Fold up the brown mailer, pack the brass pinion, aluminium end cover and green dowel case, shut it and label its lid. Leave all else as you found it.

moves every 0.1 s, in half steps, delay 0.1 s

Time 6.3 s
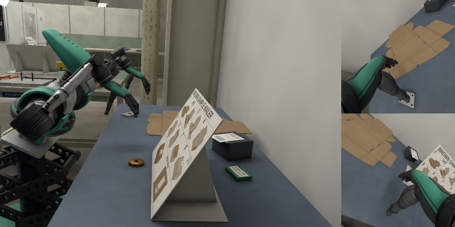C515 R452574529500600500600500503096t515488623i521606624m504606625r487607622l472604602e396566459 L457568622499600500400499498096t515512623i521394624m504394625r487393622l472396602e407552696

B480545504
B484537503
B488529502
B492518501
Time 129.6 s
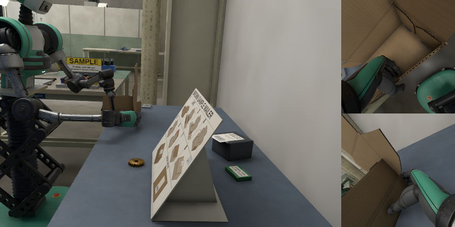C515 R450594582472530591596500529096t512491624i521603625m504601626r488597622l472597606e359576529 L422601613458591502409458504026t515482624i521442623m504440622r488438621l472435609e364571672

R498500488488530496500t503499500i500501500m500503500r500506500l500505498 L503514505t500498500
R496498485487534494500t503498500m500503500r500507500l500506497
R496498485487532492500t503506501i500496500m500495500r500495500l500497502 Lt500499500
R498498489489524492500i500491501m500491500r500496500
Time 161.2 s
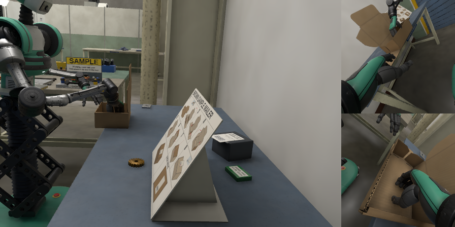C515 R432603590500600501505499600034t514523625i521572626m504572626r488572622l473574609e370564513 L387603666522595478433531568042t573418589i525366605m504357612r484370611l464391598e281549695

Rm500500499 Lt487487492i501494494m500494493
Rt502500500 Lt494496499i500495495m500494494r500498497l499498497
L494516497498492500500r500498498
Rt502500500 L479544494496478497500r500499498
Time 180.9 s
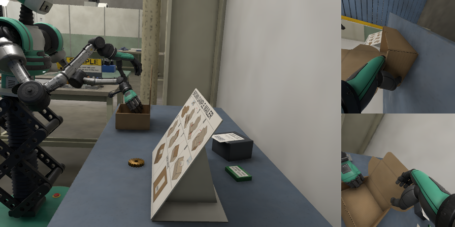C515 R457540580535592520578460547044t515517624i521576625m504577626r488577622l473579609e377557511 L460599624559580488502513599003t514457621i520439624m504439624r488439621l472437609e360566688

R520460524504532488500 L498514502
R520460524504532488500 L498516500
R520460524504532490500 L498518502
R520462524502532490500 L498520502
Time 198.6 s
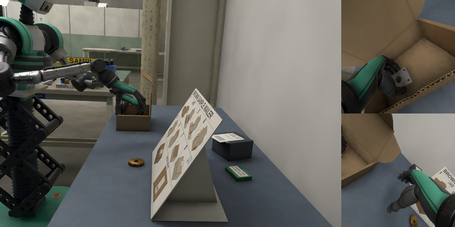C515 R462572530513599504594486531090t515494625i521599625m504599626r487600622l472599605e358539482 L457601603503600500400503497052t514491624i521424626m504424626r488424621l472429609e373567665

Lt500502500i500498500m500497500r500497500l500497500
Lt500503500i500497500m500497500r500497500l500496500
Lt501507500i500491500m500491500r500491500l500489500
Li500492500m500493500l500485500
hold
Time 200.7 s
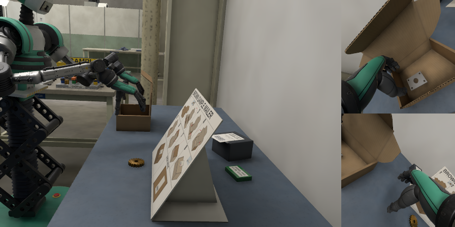C515 R462572530513599504594486531090t515494625i521599625m504599626r487600622l472599605e358539481 L454574611505600500400505500063t516492624i521414626m504415626r487414621l472412609e378560673

L490494610499514494500
L492494608501514494500
L498496609501512494500
L506496610499512496500
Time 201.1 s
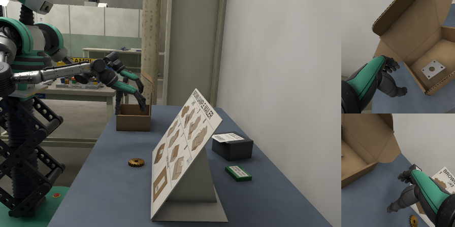C515 R462572530513599504594486531090t515494625i521599625m504599626r487600622l472599605e358539481 L452572635511599499401511511063t516492624i521414626m504415626r487414621l472412609e364558696

L510494611499512496500
L509494603499510496500
L505496566500506498500
L502498527
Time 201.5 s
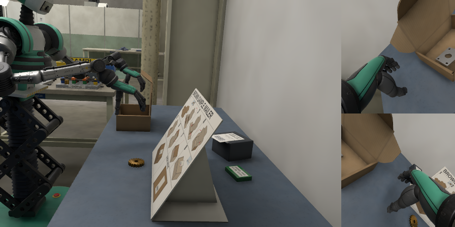C515 R462572531513599504594486531090t515494625i521599625m504599626r487600622l472599605e358539481 L454571656514599497403514518063t516492624i521414626m504415626r487414621l472412609e355552707

hold
L500500498500500500500
hold
L500500500
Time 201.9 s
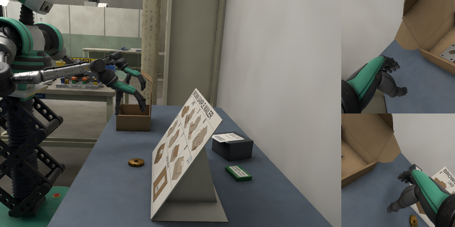C515 R462572530513599504594486531090t515494625i521599625m504599626r487600622l472599605e358539481 L454571657514599497403514519063t516492624i521414626m504415626r487414621l472412609e355552707

R484488501500502500500
R456466499500504500500
R434450497500506500500
R423442497500506500500
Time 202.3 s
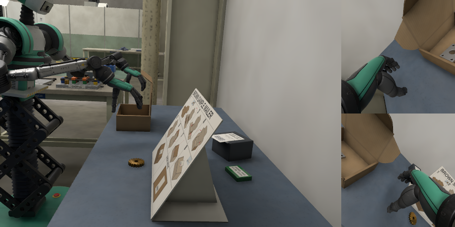C515 R457568530513599504594486530090t515494625i521599625m504599626r487600622l472599605e356536479 L454571657514599497403514519063t516492624i521414626m504415626r487414621l472412609e355552707

R437454500500506500500
R467474501
hold
hold
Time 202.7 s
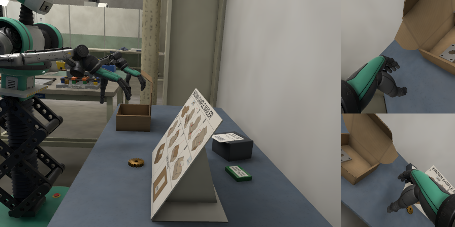C515 R446561530514599503595486527090t515494625i521599625m504599626r487600622l472599605e347524473 L454571657514599497403514519063t516492624i521414626m504415626r487414621l472412609e355552707

hold
hold
B500497501
B499493504
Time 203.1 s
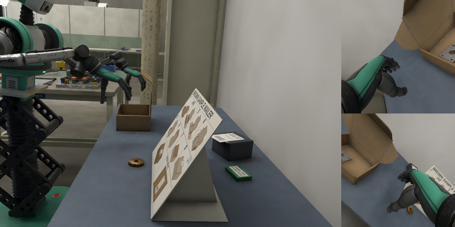C515 R447561530514599503595486527090t515494625i521599625m504599626r487600622l472599605e347524473 L454571657514599497403514519063t516492624i521414626m504415626r487414621l472412609e355552707

B498487507
B498482509
B497476512
B497472515
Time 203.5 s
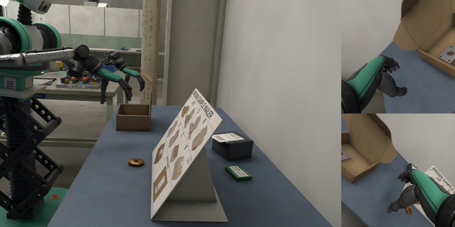C515 R448561527514599504595486529090t515494625i521599625m504599626r487600622l472599605e349524469 L452571655514599497402514517063t516492624i521414626m504415626r487414621l472412609e353552703

B496467517
B496462519
B495457522
B495453525
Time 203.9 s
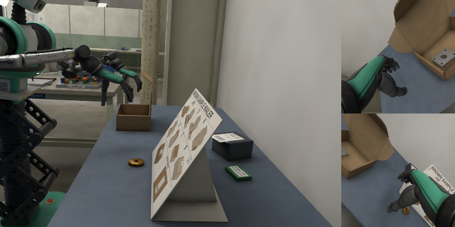C515 R450561519513599504593486534090t515494625i521599625m504599626r487600622l472599605e356524454 L448571646514599498402514511063t516492624i521414626m504415626r487414621l472412609e345552688

B495450526
B494446528
B494443529
B494441531
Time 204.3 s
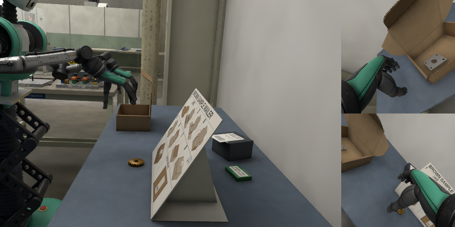C515 R454561509513599505591486540090t515494625i521599625m504599626r487600622l472599605e363524441 L443571636514599499401514505063t516492624i521414626m504415626r487414621l472412609e339552674

R499500497 B494439531
B494438532
B494437533
B494436533
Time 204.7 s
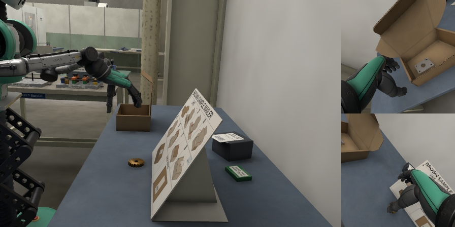C515 R460561496512599507587486548090t515494625i521599625m504599626r487600622l472599605e375524421 L438571622514599500401514496063t516492624i521414626m504415626r487414621l472412609e332552651

B493435533
B494436533
B494438533
B494439531
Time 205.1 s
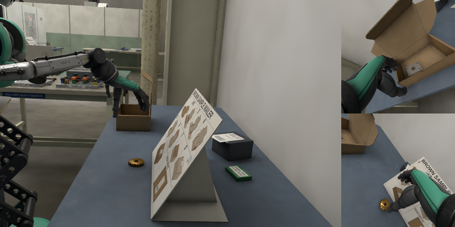C515 R469561483512599508581486557090t515494625i521599625m504599626r487600622l472599605e394524397 L434571605514599502402514486063t516492624i521414626m504415626r487414621l472412609e324552620

B494441530
B494443529
B494447528
B495450526
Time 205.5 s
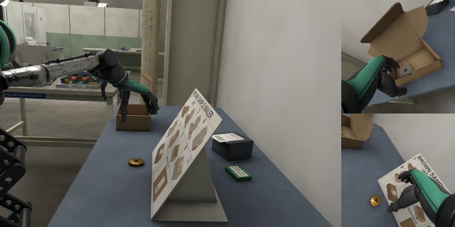C515 R476561473511599509577486562090t515494625i521599625m504599626r487600622l472599605e405524384 L432571593514599503403514479063t516492624i521414626m504415626r487414621l472412609e322552603

B495453524
B495457522
B496461520
B497466518
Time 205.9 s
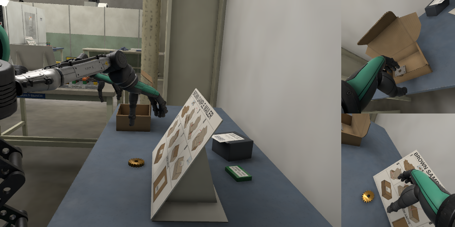C515 R483561465510599509572486568090t515494625i521599625m504599626r487600622l472599605e421524369 L431571581513599504405514472063t516492624i521414626m504415626r487414621l472412609e320552580

B497471515
B497477512
B498482509
B498487507
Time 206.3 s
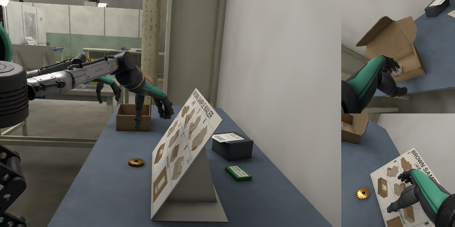C515 R488561461510599510570486570090t515494625i521599625m504599626r487600622l472599605e429524363 L431571575513599504406514469063t516492624i521414626m504415626r487414621l472412609e320552570

B499492504
hold
hold
hold
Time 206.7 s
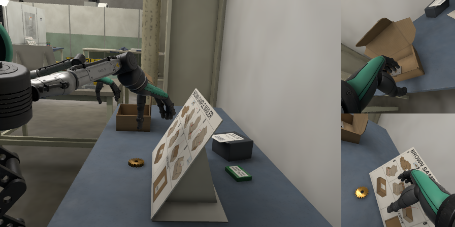C515 R488561460510599510569486571090t515494625i521599625m504599626r487600622l472599605e430524361 L431571574513599504406514468063t516492624i521414626m504415626r487414621l472412609e320552568

hold
hold
hold
E493500
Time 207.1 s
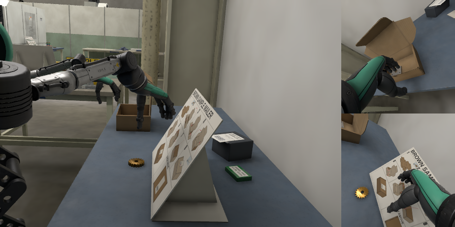C515 R488561460510599510569486571090t515494625i521599625m504599626r487600622l472599605e430524362 L431571574513599504406514468063t516492624i521414626m504415626r487414621l472412609e320552568

E470501
E438503
E407505
E392506
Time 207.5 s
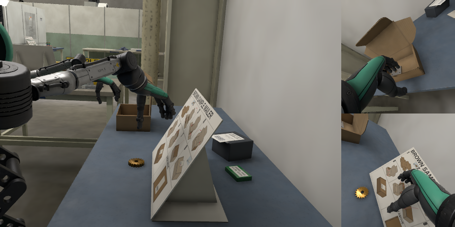C515 R488561460510599510569486571090t515494625i521599625m504599626r487600622l472599605e430524362 L431571574513599504406514468063t516492624i521414626m504415626r487414621l472412609e320552568

E398505
E426503
hold
hold
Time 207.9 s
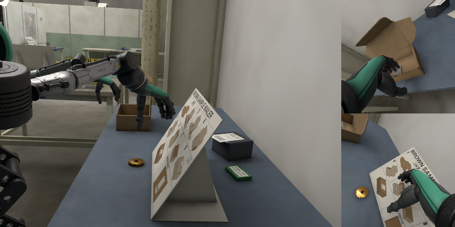C515 R488561460510599510569486571090t515494625i521599625m504599626r487600622l472599605e430524362 L431571574513599504406514468063t516492624i521414626m504415626r487414621l472412609e320552568

hold
hold
hold
hold
R517458496
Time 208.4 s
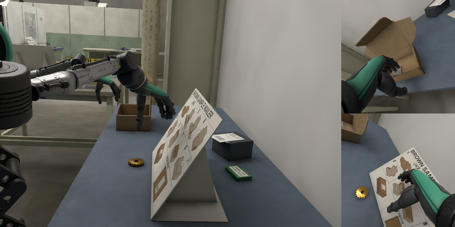C515 R488561460510599510569486571090t515494625i521599625m504599626r487600622l472599605e430524362 L431571574513599504406514468063t516492624i521414626m504415626r487414621l472412609e320552568

R533416492
R541388491
R541392491i500497500m500498500r500497500
R543400492500504502500t500506500i500491500m500492500r500492500l500496502
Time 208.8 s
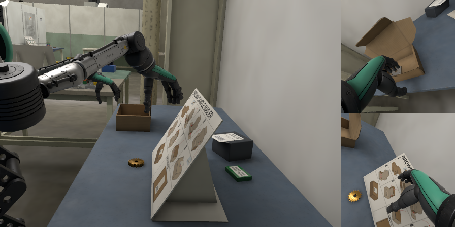C515 R496542459510599510569486571089t515494625i521598625m504599626r487599622l472599605e435526367 L431571574513599504406514468063t516492624i521414626m504415626r487414621l472412609e320552568

R547414492498510504500t500510500i500488500m500489500r500488500l500493503
R554444491495520509500t500509499i500488500m500489500r500488500l500492503
R558472489494530513500t500508499i500488500m500488500r500488500l500491503
R562490488494536515500t500509500i500488500m500488500r500488500l500490501
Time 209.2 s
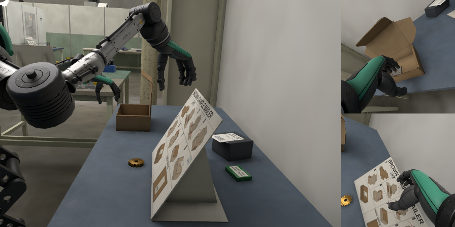C515 R506530457505600506578492562064t515505624i521583625m504585626r487585622l472591608e444527379 L431571574513599504406514468063t516492624i521414626m504415626r487414621l472412609e320552568

R564492488492538515500t500511500i500495500m500489500r500494500l500486501
R564492488492538515500t500511500i500495500m500495500r500495500
R564490488492538515500t500502500r500497500l500495500
R564492488492538515500t501515498i500488499m500494499r500497500
